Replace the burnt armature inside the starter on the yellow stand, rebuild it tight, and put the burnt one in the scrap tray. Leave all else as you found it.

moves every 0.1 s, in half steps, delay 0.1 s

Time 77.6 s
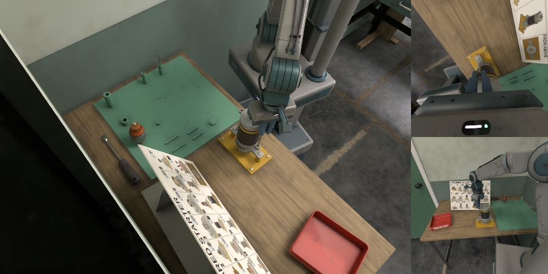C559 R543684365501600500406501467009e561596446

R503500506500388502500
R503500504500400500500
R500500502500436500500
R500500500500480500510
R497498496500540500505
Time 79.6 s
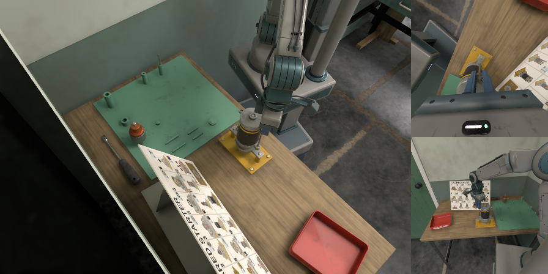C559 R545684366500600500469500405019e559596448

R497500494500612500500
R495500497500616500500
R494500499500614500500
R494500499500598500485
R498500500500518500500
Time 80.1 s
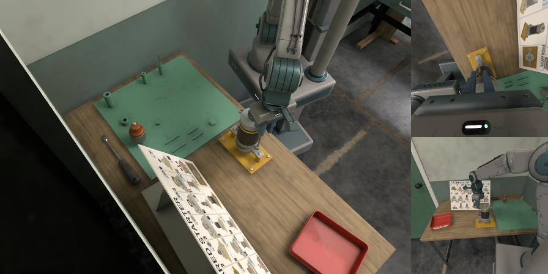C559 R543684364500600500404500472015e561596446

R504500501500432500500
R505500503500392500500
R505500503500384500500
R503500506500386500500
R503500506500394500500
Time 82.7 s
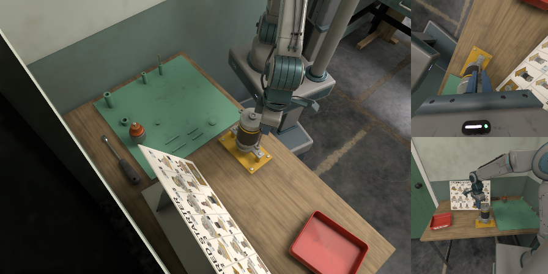C559 R545684366500600500470500405009e559596448

R497500494500590500500
R497500494500612500500
R495498497500614500500
R494498499500614500500
R494500499500598500485e514500496
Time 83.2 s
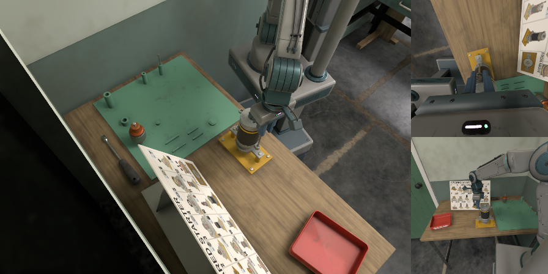C559 R543684365500600500408500462015e560596446

R498500500500518500500
R504500499500432500500
R504500501500392500500
R505500503500386500500
R505500503500388500500
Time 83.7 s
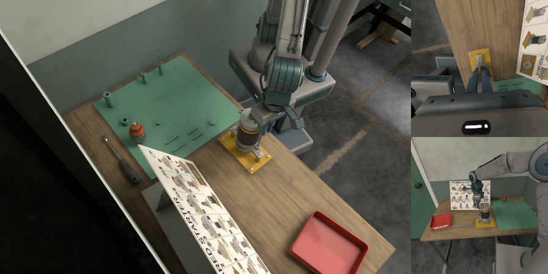C559 R544684365500600501421500438009e560596446

R503500504500398500500
R500500502500434500500
R500500500500480500510
R497500496498540500505
R497500494498590500500
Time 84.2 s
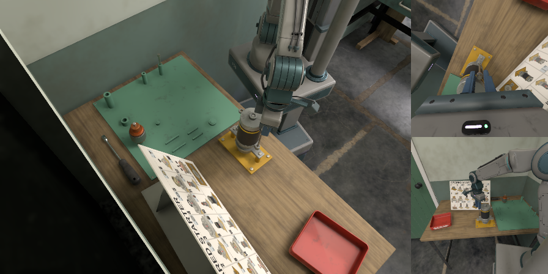C559 R544684366500600500465500406019e559596447

R495500497500610500500
R495500497500614500500
R493500497500616500500
R496500499500600498486
R498500500500518500500
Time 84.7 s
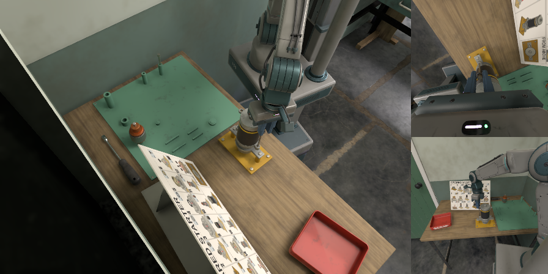C559 R543684364500600500402500482009e561596446

R504500501500430500500
R505500503500392500500
R505500503500386500500
R503500504500388500500
R503500504500398500500
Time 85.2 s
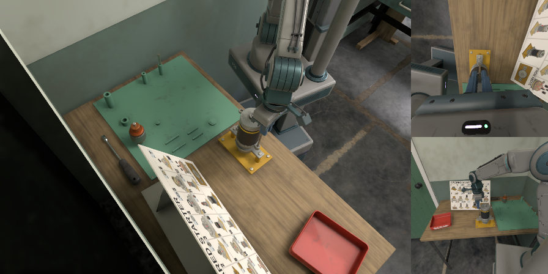C559 R544684365500600500436500423009e560596447

R500500502500436500500
R500500500500482500510
R497500496500540500506
R497500494500590500500
R495500495500612500500
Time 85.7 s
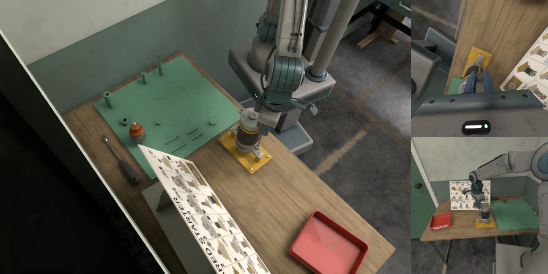C559 R544684365500600501449501414015e559596447

R495500497500614500500
R494500499498614500500
R494500499498598500485
R498500500500518500500
R504500501500432500500
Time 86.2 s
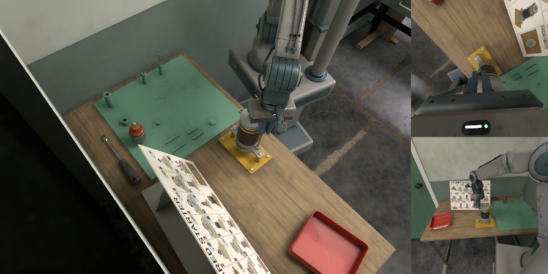C559 R543684364500600500401500490009e561596446

R505500503500392500500
R505500503500386500500
R503500506500388500500
R503500504500398500500
R500500502500436502500
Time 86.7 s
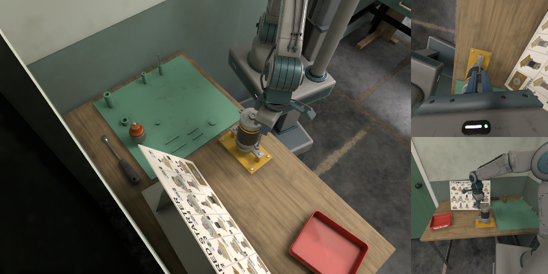C559 R545684365500600500453500412009e559596447

R500500500500482500510
R497500496500540500505
R495500495500590500500
R497500494500612500500
R495500497500614500500
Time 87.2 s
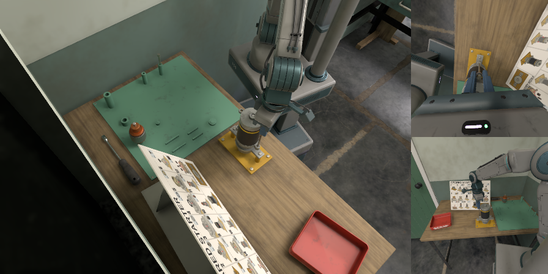C559 R544684365500600500432500427014e559596447

R494500499500614500500
R494498499500600500486
R500498500500518500500
R504498499498432500500
R506498501498392500500
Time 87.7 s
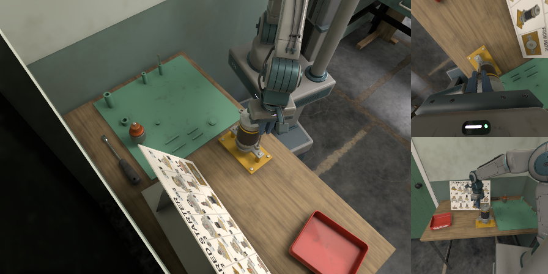C559 R543684365500600500403501477009e561596446

R505498503500384500500
R505498503500384500500
R503498504500392500500
R500498502500432500500
R500498500
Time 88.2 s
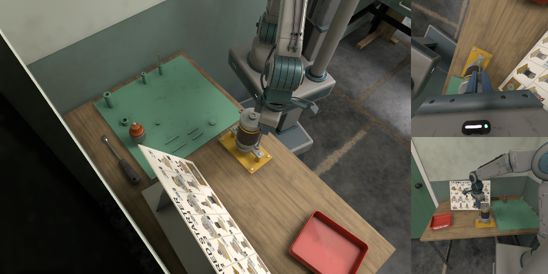C559 R545684366500600501468501405009e559596447

hold
hold
R497498496498548500510
R497498494500596500506
R495498493500614500500
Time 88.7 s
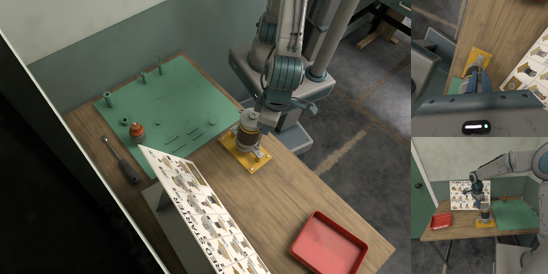C559 R544684365500600500449500414018e559596448

R495502495500614500500
R494500499500614500500
R494500499500598500485
R498500500500518500500
R504500501500432502500
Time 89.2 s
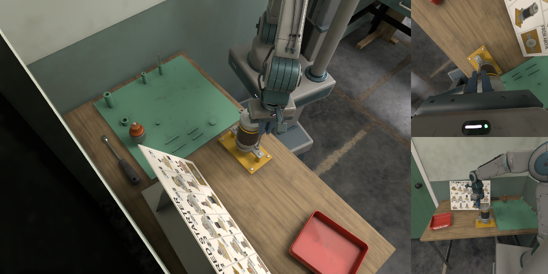C559 R543684364501600500400501490009e560596446

R505500503500392502500
R505500503500386500500
R503500506500388500500
R503500506500398500500
R500500502500436500500
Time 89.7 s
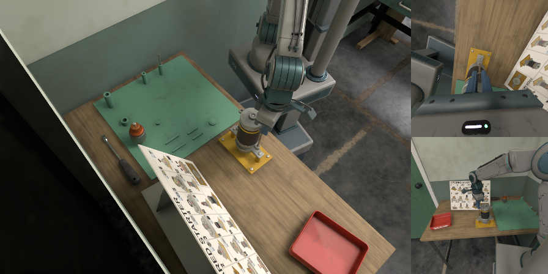C559 R545684365500600500453500412009e559596447

R500500500500482500510
R497500496500540500505e509500495
R495500495500590500500
R497500494500612500500
R495500497500614500500
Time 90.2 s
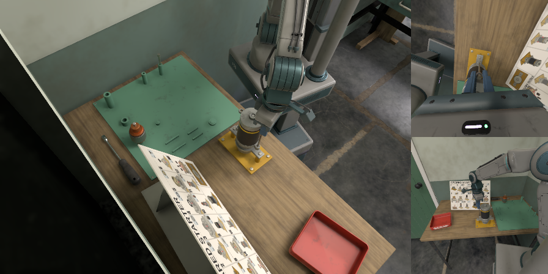C559 R544684365500600500432500427014e560596447

R494500499500614498500
R496500499500600500486
R500500500500518500500
R504500499498432500500
R504500501498392500500
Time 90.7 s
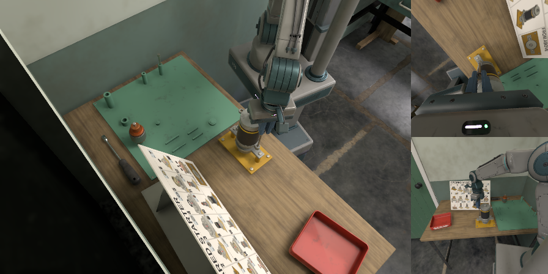C559 R543684365500600500403501477009e561596446

R505500503500384500500
R505500503500388500500
R503500504500398500500
R500500502500434500500
R500500500500480500510
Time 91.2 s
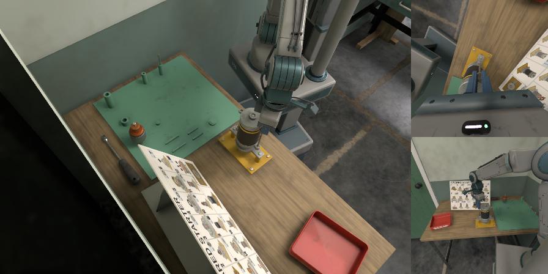C559 R545684366500600500466500406009e559596447

R497500496500540500506
R497500494500590500500
R497500494500612500500
R495500497500616500500
R494500499500614500500
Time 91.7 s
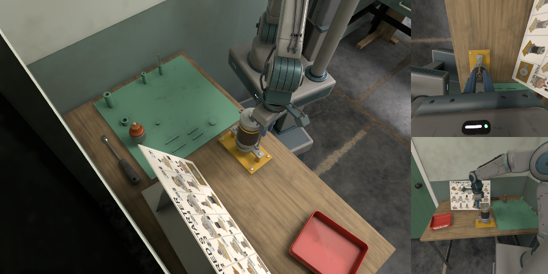C559 R544684365500600500418500443015e560596446

R494498499500598500485
R498498500500518500500
R504498501500432500500
R505498503498392500500
R505498503498384500500
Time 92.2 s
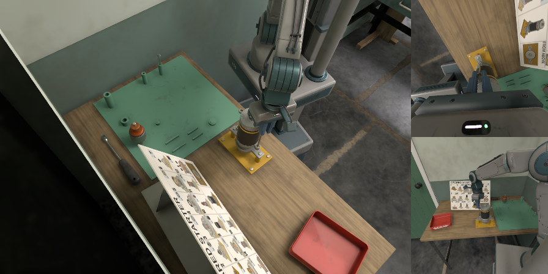C559 R544684365500600500410500457009e560596446

R503500506500386500500
R503500506500394500500
R500500502500434502500
R500500500500484502510
R497500496500536500505
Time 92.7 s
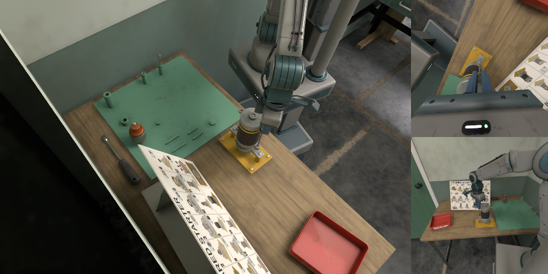C559 R545684366500600500471500404009e559595448

R497500494500574498500
R497500496500590500500
R497500496500592500500
R495500497500592500500
R494500499500586500500
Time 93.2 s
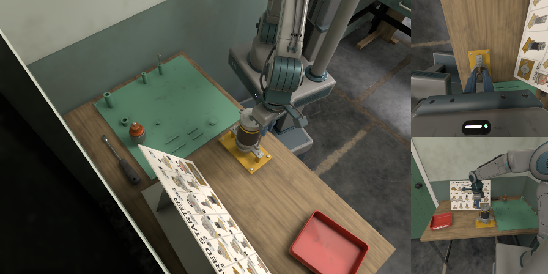C559 R544684365500600500415500447014e560596446

R498498500500552500500
R500498500500518500486
hold
hold
hold
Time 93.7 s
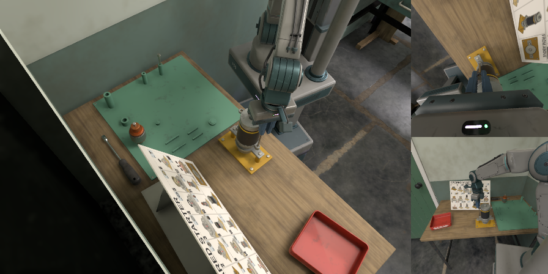C559 R543684364500600500403500477009e561596446

R500500500500494500500
R502500502500462500500
R503500504500426500500
R505498503500410500500
R503498504500408500500
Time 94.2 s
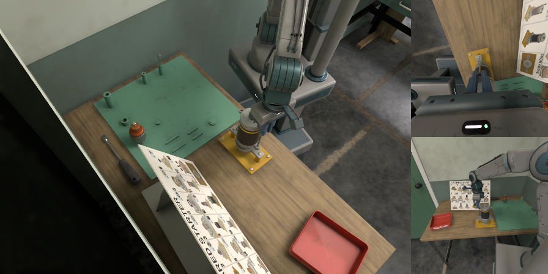C559 R544684365500600500418500443009e560596446

R503498506500408500500
R501498504500414500500
R500498502500446500500
hold
hold
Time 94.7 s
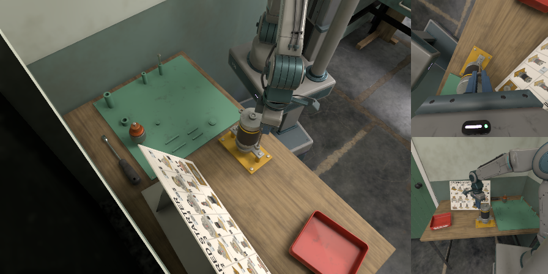C559 R545683366500600500472500404009e559595448

hold
R498484500
R498464500
R500440500
R502424500
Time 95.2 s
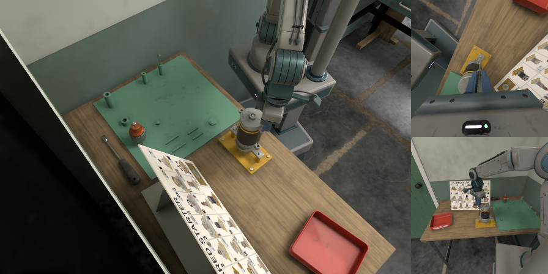C559 R544678366500600500472500404009e559595449

R500414500
R500410502
R498410502
R495416507
R481440523500502500500
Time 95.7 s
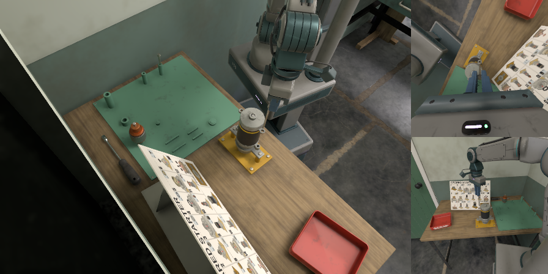C559 R544654366500600500472500404009e560594453

R464466544500504500500
R447484566500508500500
R437496580502512500500
R430504585502514500500
R425510582500514500500
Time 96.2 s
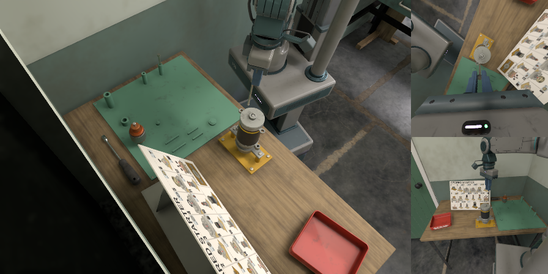C559 R532648382500600500465500406009e561591463

R422516576500514502500
R418520573502516502500
R415524567502518500500
R414530563500518500500
R414532561500518500500
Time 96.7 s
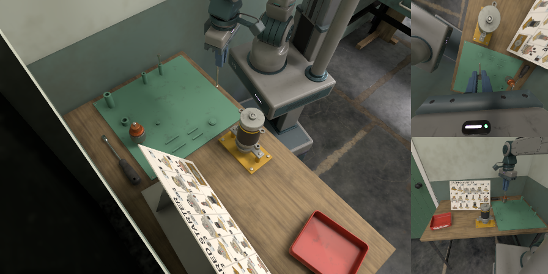C559 R509653402501600500451500413009e562590472

R414530561500518502500
R412530561500518502500
R414532561500518500500
R414532561500518500500
R412532561500518502500
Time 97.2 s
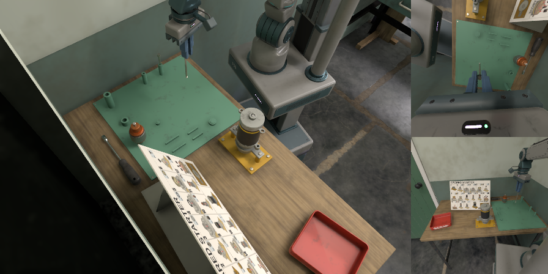C559 R486662419501600500437500422009e557591471

R412530561500516502500
R414530561500516500500
R414532561500516500500e451516469
R414532561500514502500
R417530557500512502500
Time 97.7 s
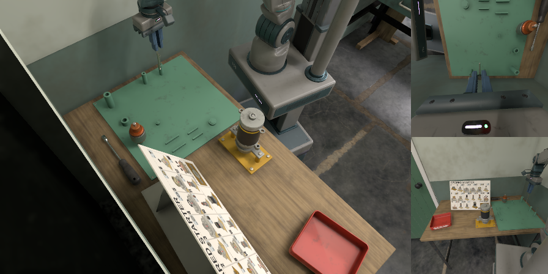C559 R462671436501600500426500433009e545594464

R423532556500510502500
R443538541500506500500
R465540525
R483534511
R494528503
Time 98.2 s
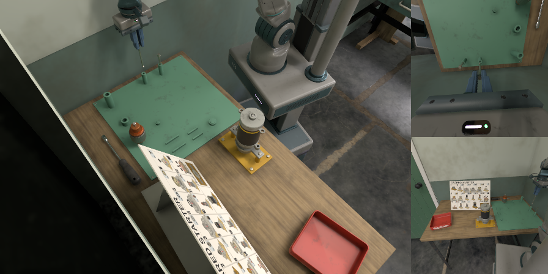C559 R446680447501600500422500438009e531599459

R500520500
R500514500
R500510502
hold
R500502500
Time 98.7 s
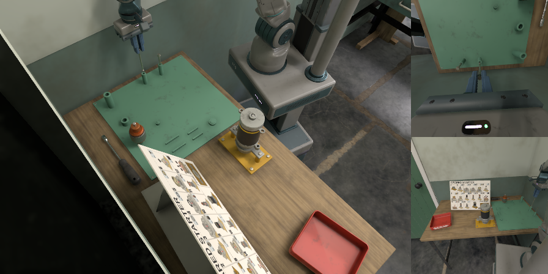C559 R446685447500600500422500438009e530600458

hold
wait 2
R498510500
R498520498
R498522498
R500522500
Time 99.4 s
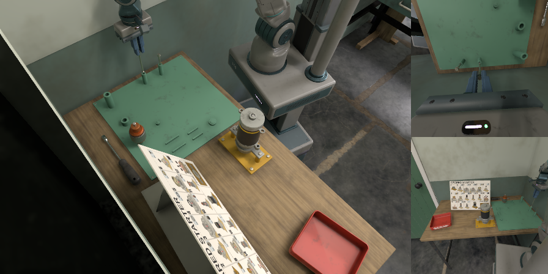C559 R446687447500600500422500438009e529601457

R500536500
R500550500500502500500
R500550500
R500540500
R500528500
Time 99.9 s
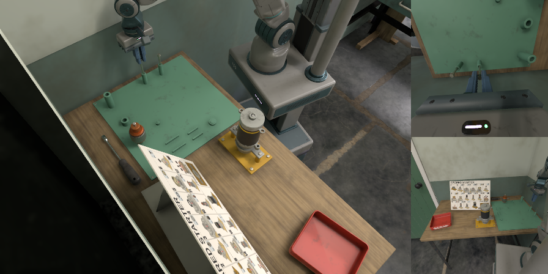C559 R446698447501600500421500439009e525603455

R500520500
R500510500
hold
hold
R500502500500500500515
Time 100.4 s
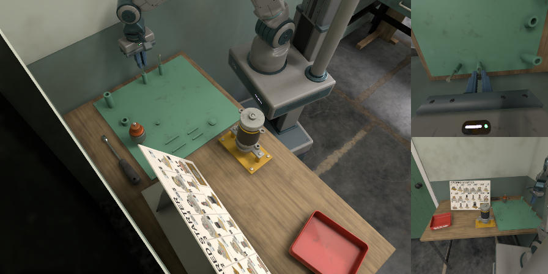C559 R446702447500600500421500438009e524604455

hold
hold
hold
R502486500
R504464497
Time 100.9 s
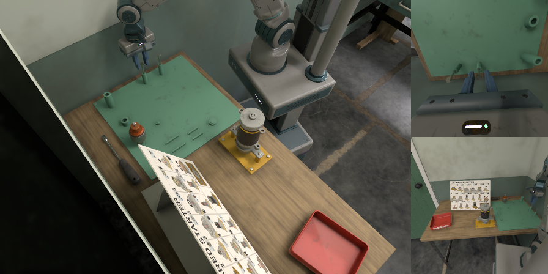C559 R446702447500600500421500439024e524604455

R518450487
R540452470
R558458453
R571460445
R576460440
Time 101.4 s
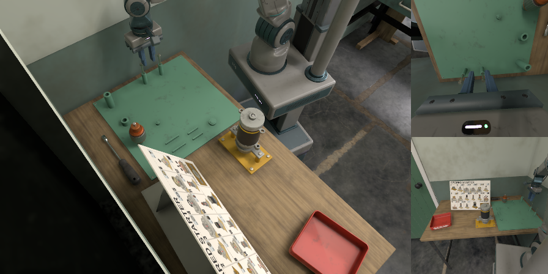C559 R455690439500600500421500439024e533599457

R578460440
R578462438
R578464440
R578466438
R580470438
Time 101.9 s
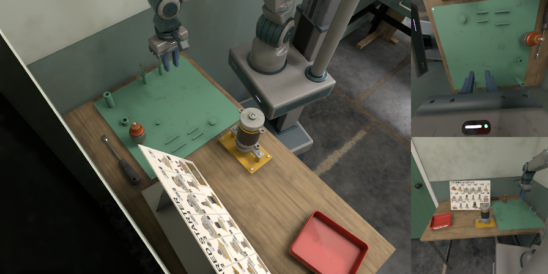C559 R477680422500600500421500439024e549593463

R580474438500500500507
R580478438
R582480436500500498512
R582484436
R582488436500500500513
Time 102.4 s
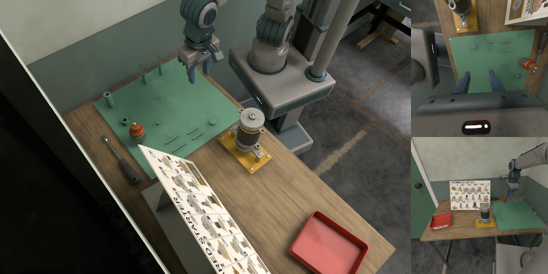C559 R499673405500600500421500439043e557591467

R583492435
R583494433500498498512
R583496433
R582498436500500500512
R580498438
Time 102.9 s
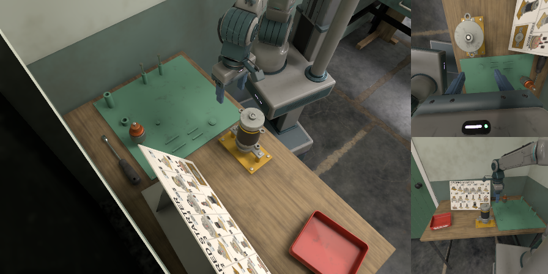C559 R522671387500600501421500438079e560592464

R567500448498500498506
R549508461
R529514478
R515518490500500500500
R506518497
